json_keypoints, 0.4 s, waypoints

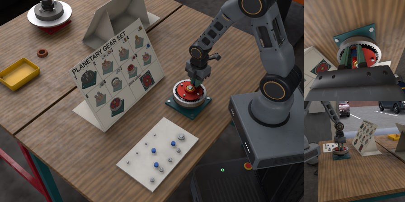R 282 -238 94, -1 0 -100, -56 83 0, 16. Base. Camera 653 771 1189, -11 -64 -76, -99 17 0
{"arm": {"points": [282.9, -237.9, 213.8, 291.7, -253.1, 93.8, 271.8, -223.6, 93.9]}, "base": [0.0, 0.0, 0.000]}

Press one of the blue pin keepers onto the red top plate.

{"arm": {"points": [282.8, -237.9, 213.8, 295.9, -259.5, 93.7, 267.6, -217.2, 93.8]}}
